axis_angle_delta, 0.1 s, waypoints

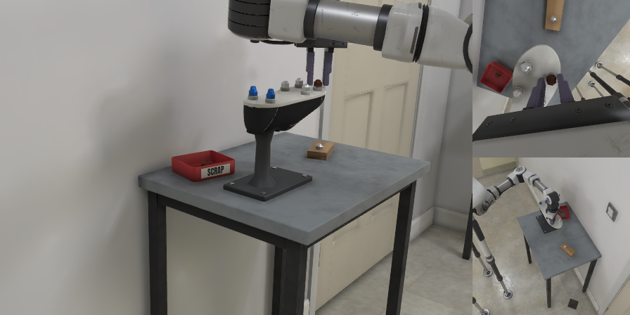R 545 -371 214, 0 -1 -100, -95 -31 1, 25. Base. Camera 369 862 392, 27 -92 -28, -96 -29 3

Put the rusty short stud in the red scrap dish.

position: -0.1 0.0 0.0; rotation: 0.09 -0.01 1.00 0.7; gripper: 0.9
base: 0.0 0.0 0.0
